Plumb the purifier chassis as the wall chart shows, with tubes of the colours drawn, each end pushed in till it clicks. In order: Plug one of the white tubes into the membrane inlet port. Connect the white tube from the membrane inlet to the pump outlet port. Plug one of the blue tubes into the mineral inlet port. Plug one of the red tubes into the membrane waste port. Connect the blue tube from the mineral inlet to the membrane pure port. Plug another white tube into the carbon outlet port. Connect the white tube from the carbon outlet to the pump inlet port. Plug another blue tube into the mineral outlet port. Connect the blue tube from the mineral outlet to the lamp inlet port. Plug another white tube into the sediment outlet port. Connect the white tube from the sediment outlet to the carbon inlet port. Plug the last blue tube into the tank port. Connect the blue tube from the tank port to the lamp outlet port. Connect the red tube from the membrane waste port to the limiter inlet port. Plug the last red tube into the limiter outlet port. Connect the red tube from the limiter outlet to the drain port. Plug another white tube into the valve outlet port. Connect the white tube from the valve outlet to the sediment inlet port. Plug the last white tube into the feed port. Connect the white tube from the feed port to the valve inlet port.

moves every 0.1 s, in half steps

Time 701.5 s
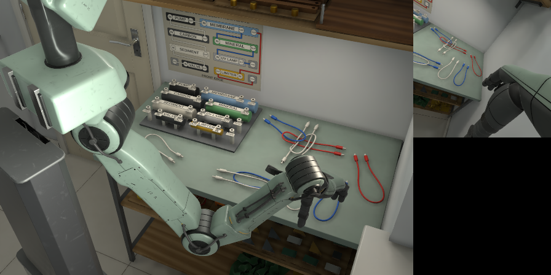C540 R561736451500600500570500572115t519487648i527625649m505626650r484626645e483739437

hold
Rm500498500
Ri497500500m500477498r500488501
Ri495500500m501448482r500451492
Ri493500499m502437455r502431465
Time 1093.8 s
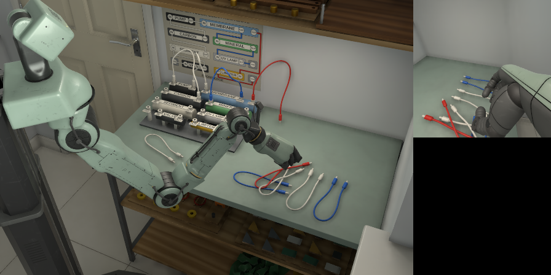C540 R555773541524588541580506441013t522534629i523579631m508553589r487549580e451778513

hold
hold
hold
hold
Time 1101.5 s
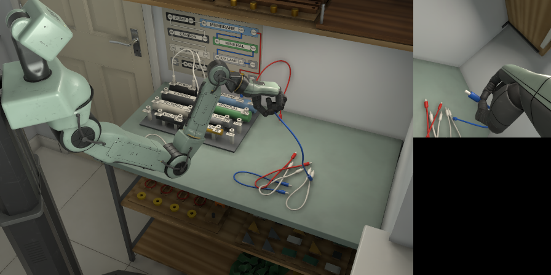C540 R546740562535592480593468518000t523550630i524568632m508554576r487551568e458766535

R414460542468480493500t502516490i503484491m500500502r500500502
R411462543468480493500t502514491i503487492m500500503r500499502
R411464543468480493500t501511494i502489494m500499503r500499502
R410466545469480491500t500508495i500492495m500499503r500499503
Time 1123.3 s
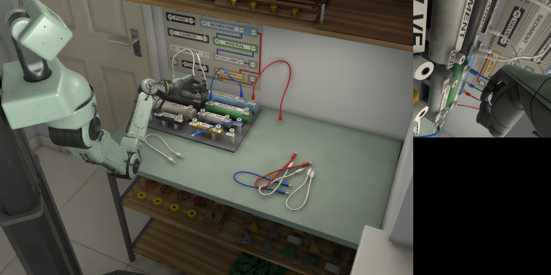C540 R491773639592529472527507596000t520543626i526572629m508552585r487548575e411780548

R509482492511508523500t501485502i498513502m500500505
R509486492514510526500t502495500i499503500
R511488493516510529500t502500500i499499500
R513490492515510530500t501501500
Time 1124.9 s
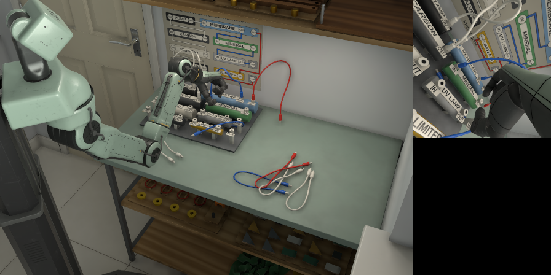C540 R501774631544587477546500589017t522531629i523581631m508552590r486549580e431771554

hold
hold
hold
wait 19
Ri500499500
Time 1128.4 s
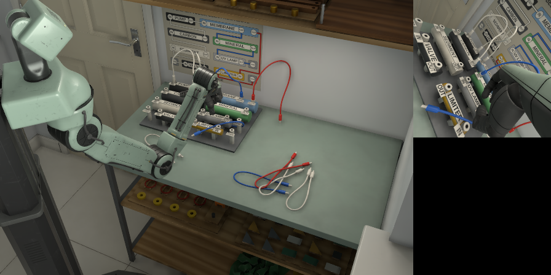C540 R494777619516599501498499600008t522537628i524576630m508552590r486549580e443773541

R486512466520474522500
R486514466523476520500
R488514468526478517500
R488516468528478516500
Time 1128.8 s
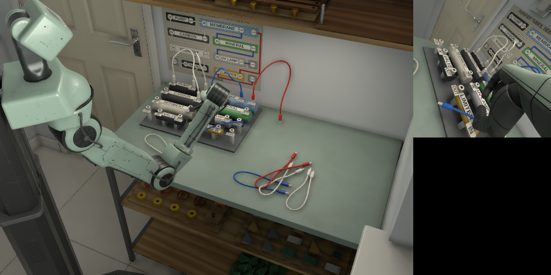C540 R490779613501598520480481596008t522537628i524576630m508552590r487549580e444777531

R486518468530480517500
R486520472531482515500
R487522476530486510500
R488522481530488510500
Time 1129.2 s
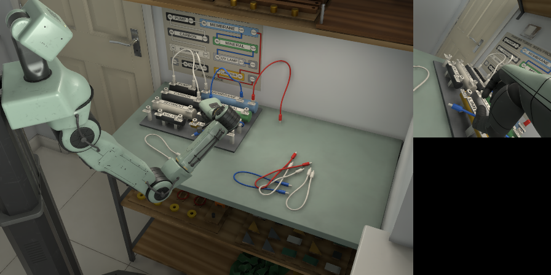C540 R487783607488590541471457586008t522537628i524576630m508552590r487549580e441782521

R488524485527490507500
R492528493520494505500
R492528504509498503500
R494526511
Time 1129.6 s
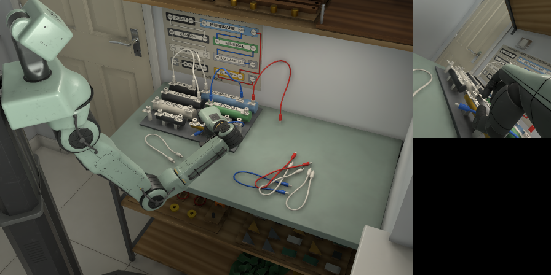C540 R485788606482583553469444577008t522537628i524576630m508552590r487549580e437785516

R497518509
R499506504500500500500
hold
hold
hold
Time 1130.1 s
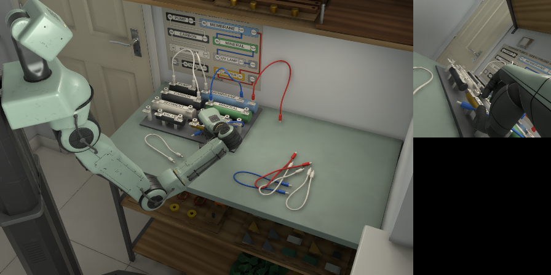C540 R484790608482583553469444576008t522537628i524576630m508552590r487549580e436785517

hold
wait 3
R497512508501498498500
R497522516
R497528520501498498500
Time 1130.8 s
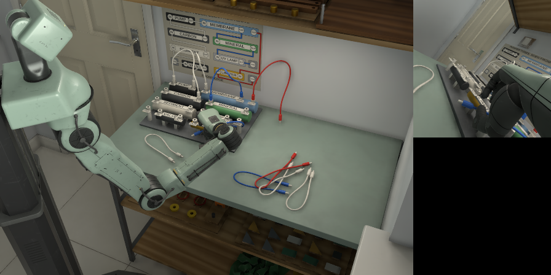C540 R484793609482583553468444576008t522537628i524576630m508552590r487549580e436785517

R500528519501498496500
R498524518501498496500
R497520516501498498500
R497512508
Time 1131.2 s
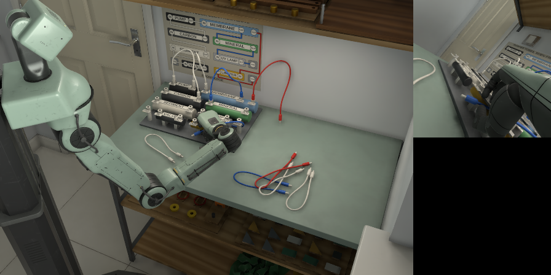C540 R483798613483583554465444575008t522537628i524576630m508552590r487549580e436785519

hold
hold
hold
hold
R501504503t500503500i500497500
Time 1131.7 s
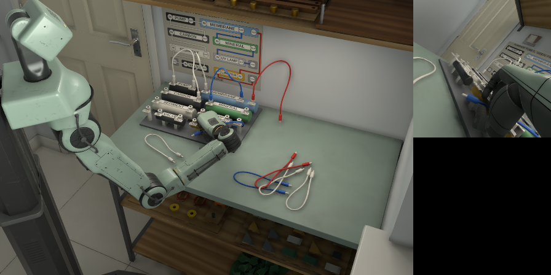C540 R483799614483583554465444575008t522537628i524576630m508552590r487549580e436785519

R500506506501498498500t500505500i500495500
hold
R499500502500500500500i501495500
Rt500502500i501495500
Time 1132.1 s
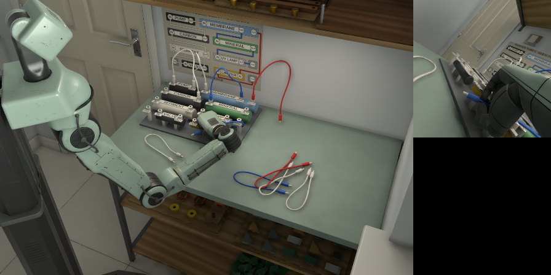C540 R483800614483583554464444575000t522542628i525570630m508552590r487549580e436785519

Ri501495500
Rt500503500i500495500
Rt500504500i500495500
R501496498i500495500
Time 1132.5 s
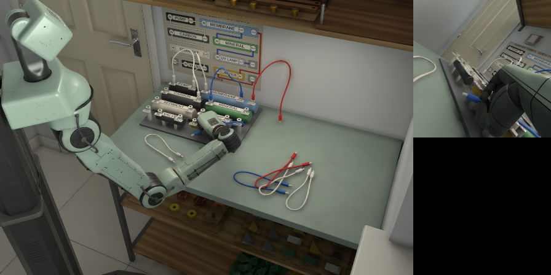C540 R483800614483583554464444575000t522543629i525566632m508552590r487549580e436785519

R499490497t500501499i500499499
R499482497t501509495i502492495m500500498r500500498
R499476497t502516492i503486491m500500496r500500496
R501470498t503519490i504482489
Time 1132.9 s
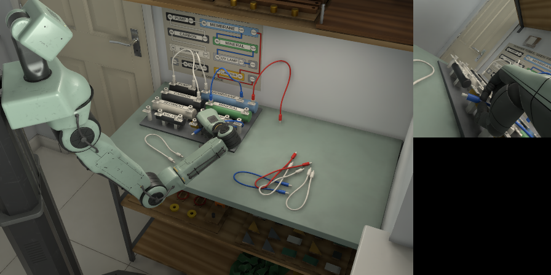C540 R483795614483583554464444575000t523545628i525564630m508552587r487549577e437785519

R500466500t502518490m500500496r500500496
R501464503m500500496r500500497
R501466504t502518489i504483489m500500496r500500497
R501480503t502519489m500500496r500501497
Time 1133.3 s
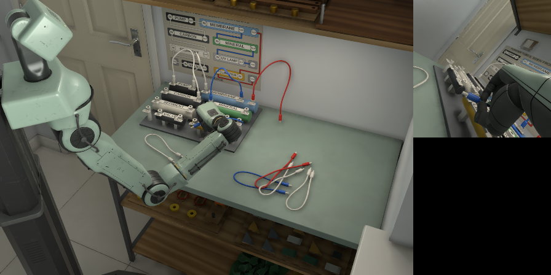C540 R483788614483583554464444575000t523546628i525563630m508552582r487549573e438784520

Rm500500496r500501497
Rt502520488i504482488m500500496r500501497
Rr500501497
Ri504481488m500501498
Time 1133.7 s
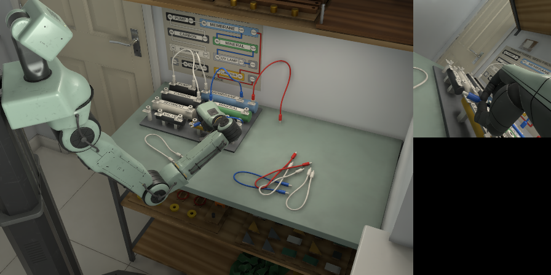C540 R483788614483583554464444575000t523546628i525563630m508552577r487550569e439783520

R500498500t502521487i504481487r500501498
R500488500i505480487m500501499r500501499
R502478501t503522486i505480486m500501499
R506468500i505479486
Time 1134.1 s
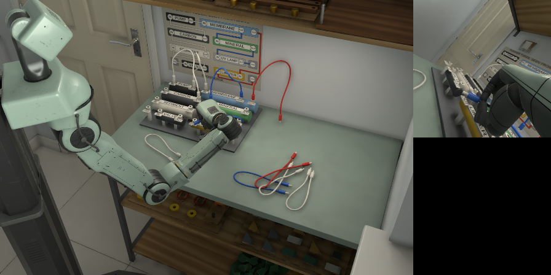C540 R484785614483583554464444575000t523546628i525563630m508554576r487551567e439783521

R508460501t503523485i505479485
R510452501501500496500
R515444501501502492500
R516440501499504485500
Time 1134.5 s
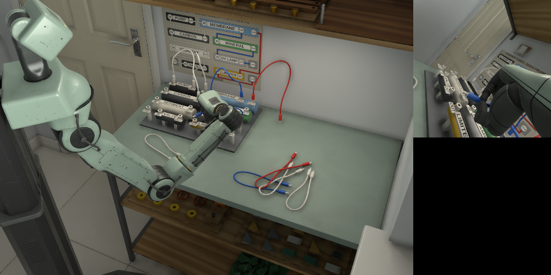C540 R487773615487583554463446575000t523546628i525562630m508554576r487551567e443780523

R518438502499504478500
R518440502501504473500
R518444502500506468500
R518446504499508466500
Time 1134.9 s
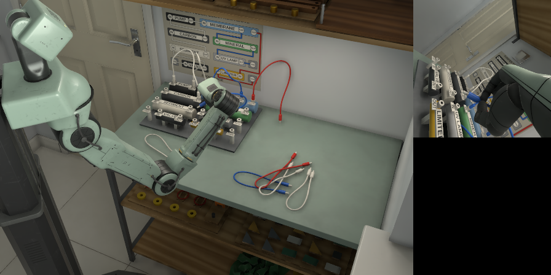C540 R492761615508584554455455577000t523546628i525562630m508554576r487551567e447777526

R518450504500508464500
R518456502500506462500
R518458502500506464500
R516460501500508464500
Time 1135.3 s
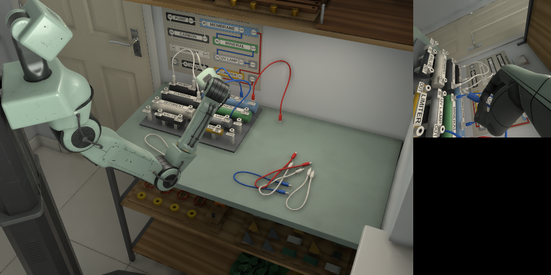C540 R497751616533578552448469580000t523547628i525562630m508554576r487551567e449775529

R516462501500508464500
R516462501498508463500
R518462502498508463500
R518462502500506464500
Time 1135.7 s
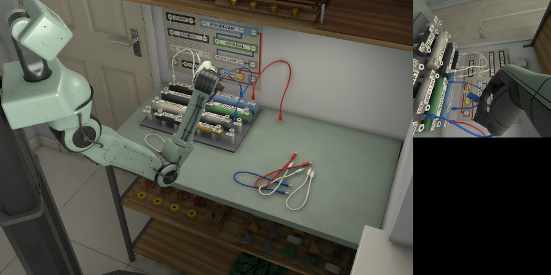C540 R502742616556566549447484583000t523547628i525562630m508554576r487551567e448774533

R521460501500506464500
R522458499499506466500
R523458500500506468500
R523462501500506477500
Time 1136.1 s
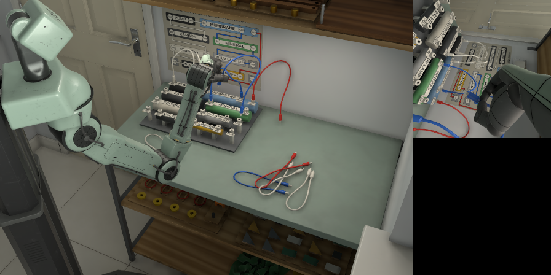C540 R508732616573551546448497585000t523547628i525562630m508554576r487551567e448773536

R520466503501504485500
R515474501501502492500t503523486
R511482499
R506488500
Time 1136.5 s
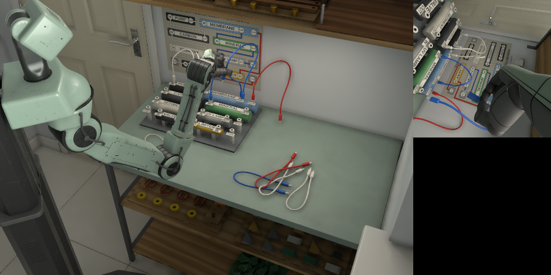C540 R511727616576547545449500586000t523547628i525563630m508554576r487551567e451770538

hold
hold
hold
hold
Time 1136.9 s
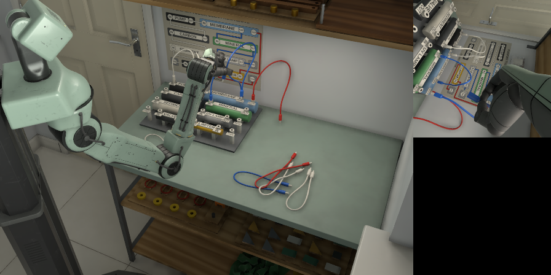C540 R511727616576547545449500586000t523547628i525563630m508554576r487551567e451769538

hold
hold
hold
hold
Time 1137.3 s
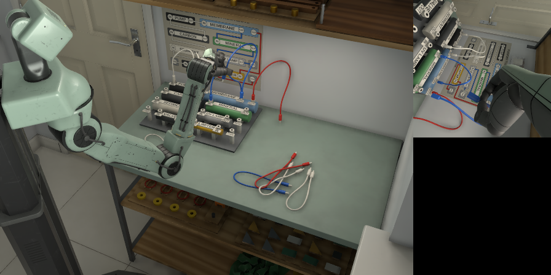C540 R511727616576547545449500586000t523547628i525563630m508554576r487551567e451769538

hold
hold
hold
hold
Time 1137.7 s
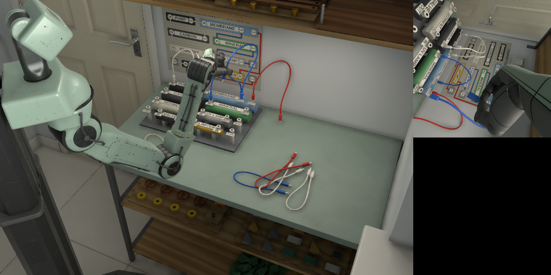C540 R511727616576547545449500586000t523547628i525563630m508554576r487551567e451769538

hold
hold
hold
hold
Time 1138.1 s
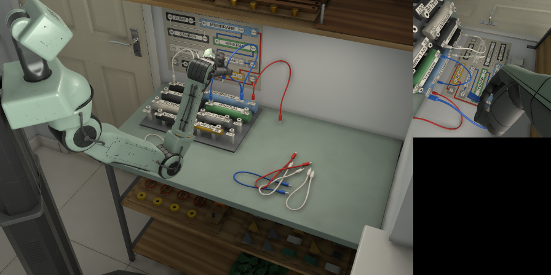C540 R511727616576547545449500586000t523547628i525563630m508554576r487551567e451769538

hold
hold
hold
hold
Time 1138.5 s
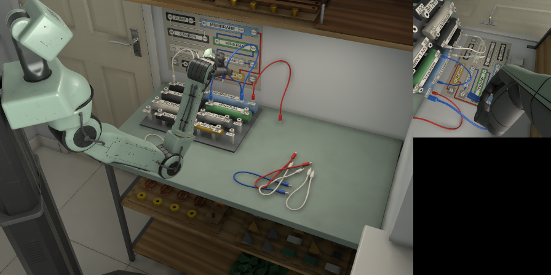C540 R511727616576547545449500586000t523547628i525563630m508554576r487551567e451769538

hold
hold
hold
hold
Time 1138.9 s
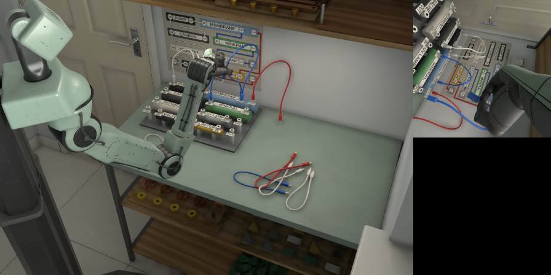C540 R511727616576547545449500586000t523547628i525563630m508554576r487551567e451769538

hold
hold
hold
hold
hold
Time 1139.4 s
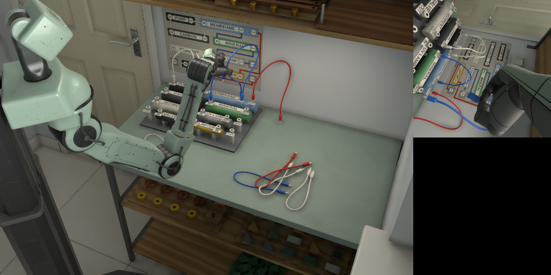C540 R511727616576547545449500586000t523547628i525563630m508554576r487551567e451769538

hold
hold
hold
hold
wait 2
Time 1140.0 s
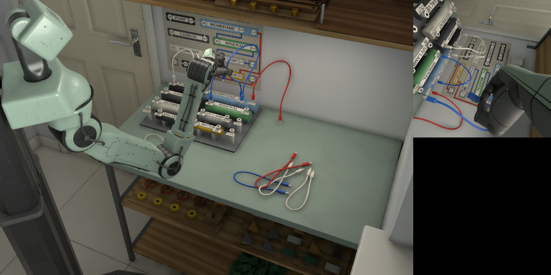C540 R511727616576547545449500586000t523547628i525563630m508554576r487551567e451769538

hold
hold
hold
hold
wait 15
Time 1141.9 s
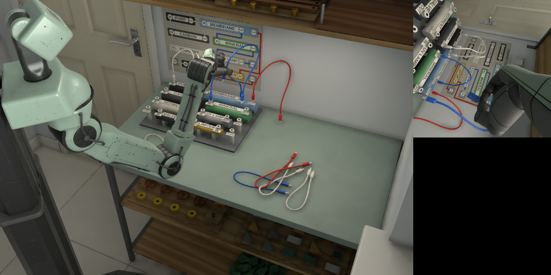C540 R511727616576547545449500586000t523547628i525563630m508554576r487551567e451769538

hold
hold
hold
hold
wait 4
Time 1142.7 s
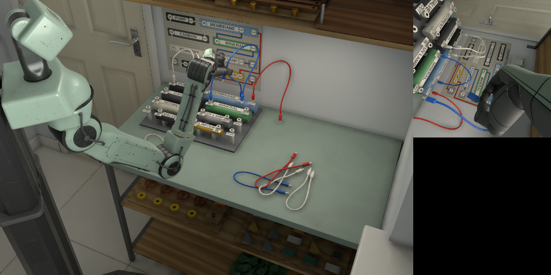C540 R511727616576547545449500586000t523547628i525562630m508554576r487551567e451769538

hold
hold
R510506495
R520512490
R528514486
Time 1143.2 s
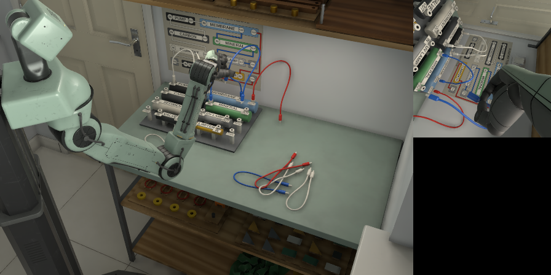C540 R514728615576547545449500586000t523547628i525562630m508554576r487551567e452770537

R533516484
R538520481
R543524479
R552528478
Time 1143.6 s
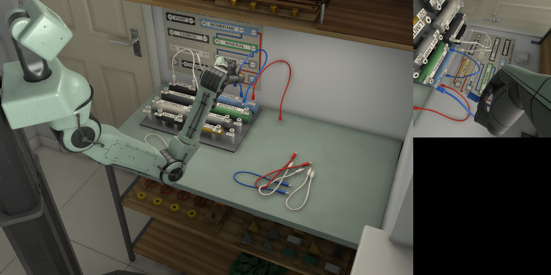C540 R523733611576547545449500586000t523547628i525562630m508554576r487551567e453771533

R557532475
R558540473
R553546476
R537556483
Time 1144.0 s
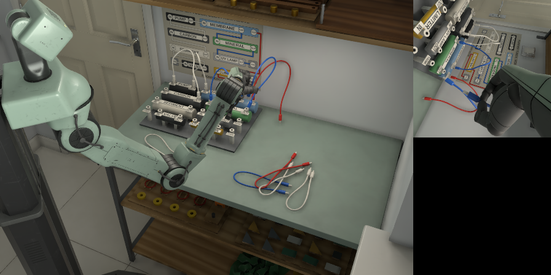C540 R535743605576547545449500586000t523547628i525562630m508554576r487551567e456771527

R521568488
R508574494
R503574499
R500572506496504499500
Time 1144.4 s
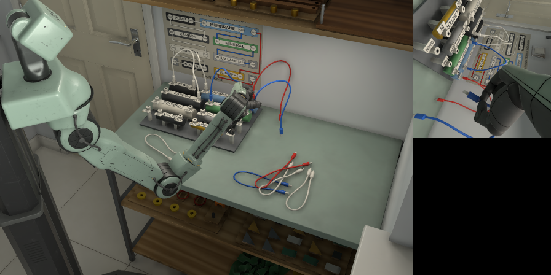C540 R537759605576547545449500586000t523547628i525562630m508554576r487551567e450777522

R500570517494510500500
R500556538492514499500t502520487i504481487
R499540559490516499500t503522485i505479485
R499526571490514499500
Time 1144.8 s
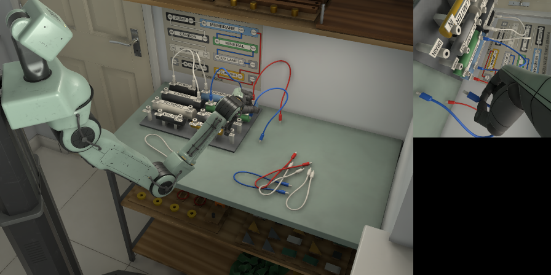C540 R537771614580550533458506591000t523547628i525562630m508554576r487551567e445779526

R499518576492512499500
R499514578494510500500
R499512576496508501500
R501510572496506499500
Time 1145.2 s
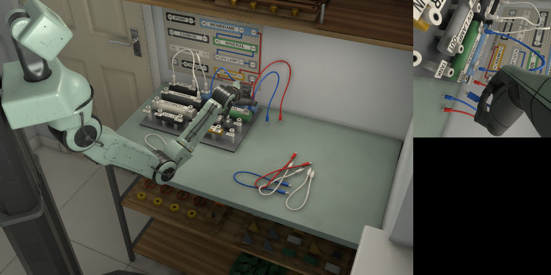C540 R538774630582551525465511593000t523547628i525562630m508554576r487551567e445774536

R501510566498504499500
R498510554
R500508544
R499506534
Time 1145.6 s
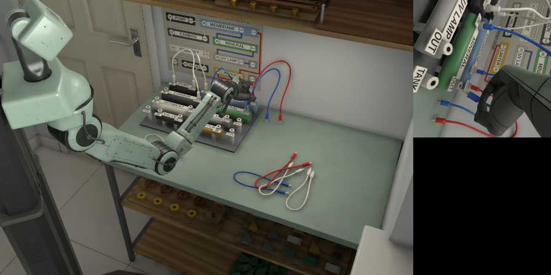C540 R538777641583551523466512593000t523547628i525562630m508554576r487551567e446770543

R500504525
R500502513500500500500t502521487i504480487
Rt502517490i504484490m500500499r500501499
Rt501513493i503487493m500501498r500501498
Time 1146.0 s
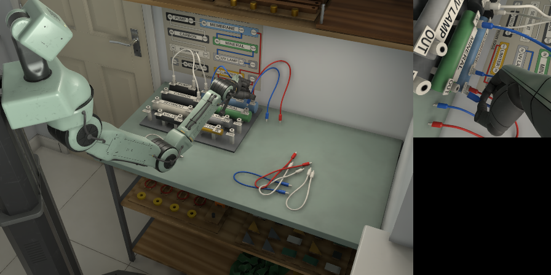C540 R538777643583551523466512593000t523547628i525563630m508554575r486552567e446768545

Rt500511494i502490494
Rm501500500
Rt501512494i502489494m500499501r500500501
Rt500512493i501488493
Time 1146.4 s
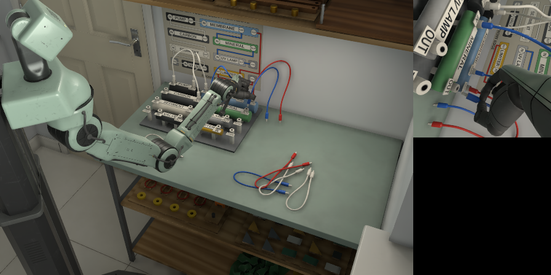C540 R538777643583551523466512593000t524546629i527563631m508554575r486552566e446768545

hold
Rt501513492i502487492m500500501
Ri502487492
Rt501514492
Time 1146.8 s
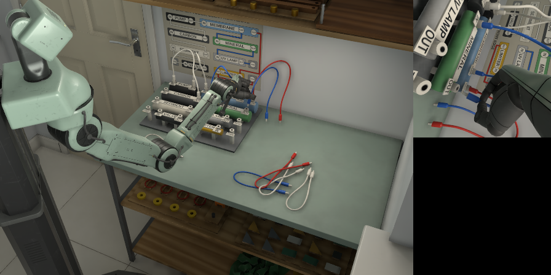C540 R538777643583551523466512593000t523546629i525563630m508554575r486552567e446768545

Rt501515492i503486492
Rt501515491i503486491
Rt501516491i503485491
hold
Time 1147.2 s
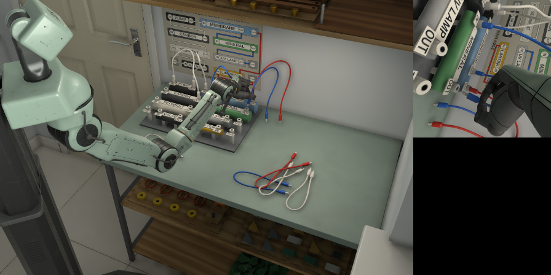C540 R538777643583551523466512593000t523546629i525563630m508554576r486552567e446768545

Ri503484490
Rt502517490
hold
Ri503483489
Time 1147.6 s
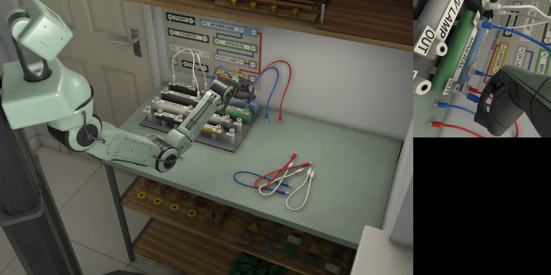C540 R538777643583551523466512593000t523546629i526563630m508554576r486552567e446768545

Rt502518489
hold
Rt502519488i504482488
R499500497
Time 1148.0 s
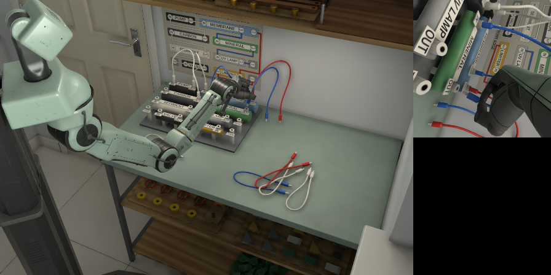C540 R538777643583551523466512593000t523546629i525562630m508554576r486552567e446768545

R492500491t502520488
R487498483
R483494475t502521487i504481487
R483492471
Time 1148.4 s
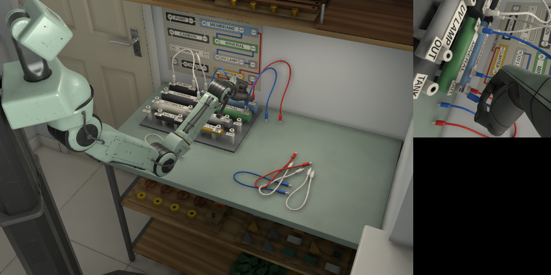C540 R535777639583551524466512593000t523547629i525562630m508554576r486552567e444771543

R483486464500502500500t503522486i505480486
R483482456499504502500t503523485i505478485
R490474454502506501500
R499470455502506501500
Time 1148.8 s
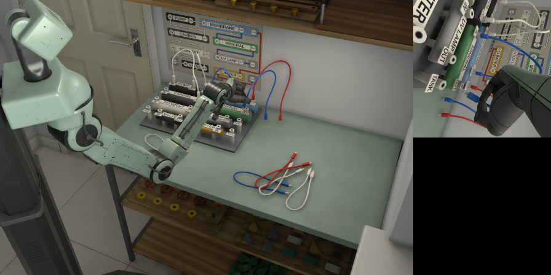C540 R532772630583551522469510594000t523547629i525562630m508554576r486552567e442775538

R508466458501508503500i505478484
R516466461501512503500
R521466463501514503500
R527472465503518503500t503522486i505480486
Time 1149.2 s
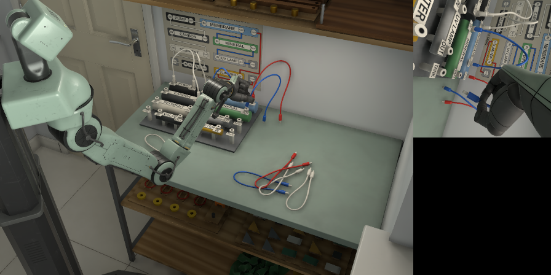C540 R536765621584553515477508597000t523547629i525562630m508554576r486552567e443775536

R530488468504526506500t502518489i504484489m500500499r500500499
R527510476506530506500t501514492i503487492m500501498
R518532491506532506500t501513493i503488493
R506546506506532506500t501515491i503486491m500500501
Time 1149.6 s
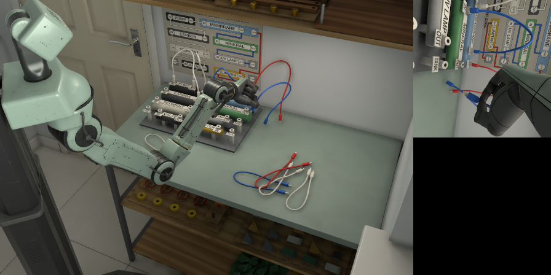C540 R541769616582557499499503600000t523546629i525562630m508555574r486552566e443775537

R495542526505526504500t502518490i504484490m500499501r500500501
R490534541504518501500t502520488i504482488
R491526550502512501500t503522486i505480486
R494518555502506501500t503524484i505478484m500500501
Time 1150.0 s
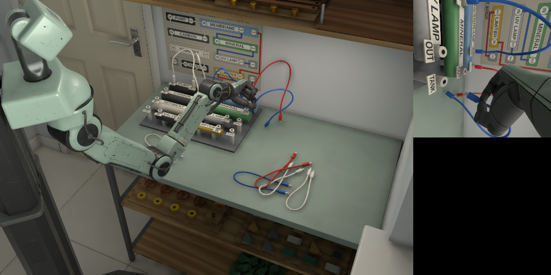C540 R540776625580559490512501599000t523546629i525562630m508554575r486552567e440774542

R494510553
R494508549
R496506541
R497504535500500500500
